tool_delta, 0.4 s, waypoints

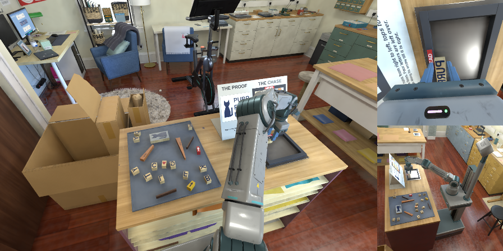R 438 669 668, 0 100 -1, 27 -1 -96, 33. Base. Camera 719, 0 67 75, 100 0 0

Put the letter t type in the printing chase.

R427505467500500473504 B501500500
